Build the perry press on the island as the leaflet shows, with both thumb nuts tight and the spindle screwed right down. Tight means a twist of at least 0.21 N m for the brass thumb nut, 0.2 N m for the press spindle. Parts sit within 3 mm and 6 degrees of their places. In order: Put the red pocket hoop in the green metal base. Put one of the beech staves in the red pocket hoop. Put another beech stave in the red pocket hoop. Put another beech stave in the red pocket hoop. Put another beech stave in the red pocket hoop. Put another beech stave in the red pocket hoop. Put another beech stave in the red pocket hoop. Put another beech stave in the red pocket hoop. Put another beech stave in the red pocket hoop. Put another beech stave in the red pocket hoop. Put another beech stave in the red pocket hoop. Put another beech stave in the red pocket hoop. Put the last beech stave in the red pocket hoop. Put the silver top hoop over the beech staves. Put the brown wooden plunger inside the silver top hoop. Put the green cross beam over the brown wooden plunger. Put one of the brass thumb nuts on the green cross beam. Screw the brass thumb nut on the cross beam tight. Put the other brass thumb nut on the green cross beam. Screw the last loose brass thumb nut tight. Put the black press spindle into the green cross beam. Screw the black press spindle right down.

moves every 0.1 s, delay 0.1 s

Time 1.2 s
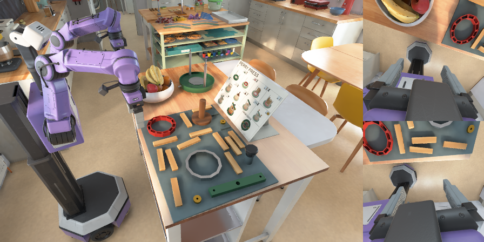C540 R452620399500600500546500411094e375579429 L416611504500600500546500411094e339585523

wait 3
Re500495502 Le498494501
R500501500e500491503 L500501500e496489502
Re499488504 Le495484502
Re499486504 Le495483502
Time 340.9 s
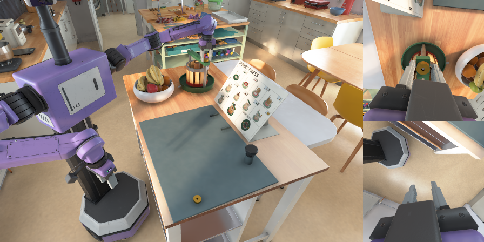C540 R428661357504600507586500448038e348589327 L534633564500600500406500465041e453599560

L500500500500430500500
L500500500500430500500
L500500500500430500500
L500500500500430500500
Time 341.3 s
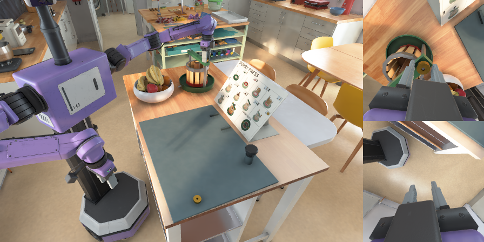C540 R428661357504600507586500448038e348589327 L534633564500600500461500408041e453599560

L500500500500430500500
L500499500500430500500
L500500499500430500500
L500500499500430500500
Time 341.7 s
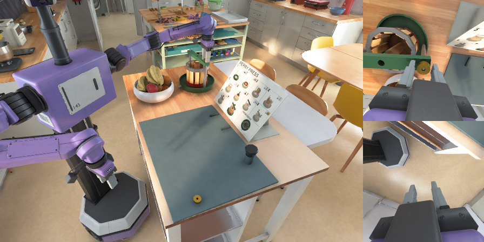C540 R428661357504600507586500448038e348589327 L534633564500600500549500413041e453599560

L500500499499430500500
L499500500500430500500
L499499500500431500500
L499500501500436500500
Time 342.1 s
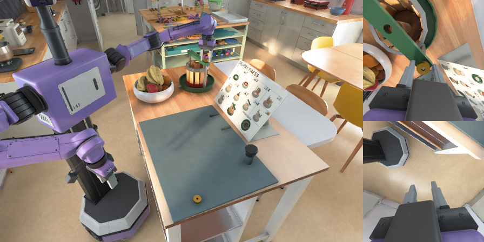C540 R428661357504600507586500448038e348589327 L534633564500600500597500476041e453599560

L500500500500444499500
L500500500500462499500
hold
hold
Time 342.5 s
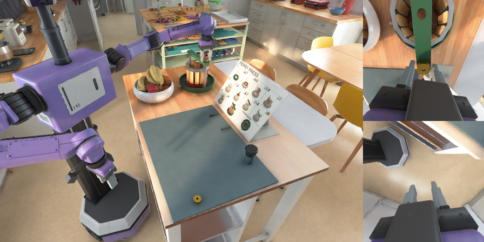C540 R428661357504600507586500448038e348589327 L534633564501600500597499525041e453599560

hold
hold
L500500500500500500460
hold
hold
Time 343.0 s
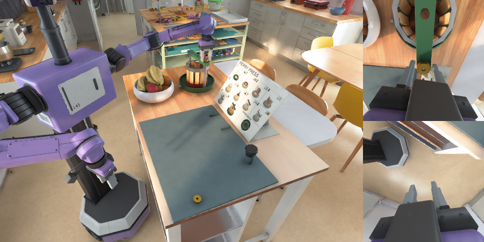C540 R428661357504600507586500448038e348589327 L534633564501600500596499528040e453599560

hold
L499500500500503500500
L499500500500517501500
L499500500500535501500
L500500500500552500500
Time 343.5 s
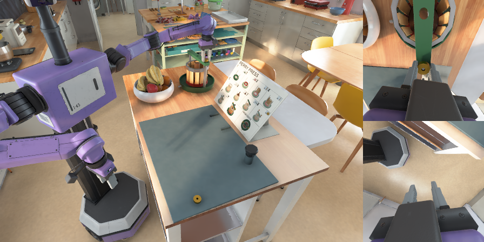C540 R428661357504600507586500448038e348589327 L534633564501600500597499523029e453599560

L500500500500562500500
L499500500500567500500
L499500500500569500500
L499500500500570500500
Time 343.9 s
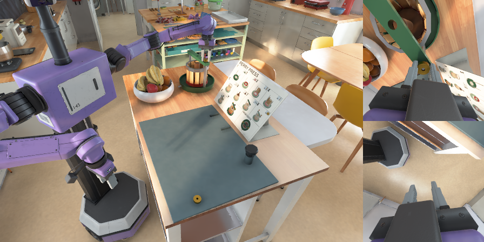C540 R428661357504600507586500448038e348589327 L534633564501600500591499459029e453599560

L499500500500570500500
L499500500500570500500
L499500500500570500500
L499500500500570500500
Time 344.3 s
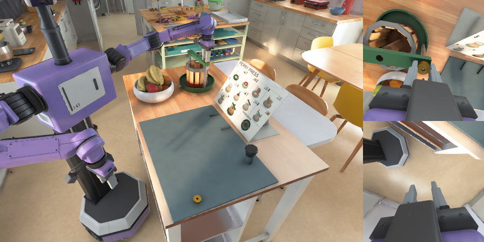C540 R428661357504600507586500448038e348589327 L534633564501600499533499406029e453599560

L499500500500570500500
L499500500500570500500
L499500500500570500500
L499500500500570500500
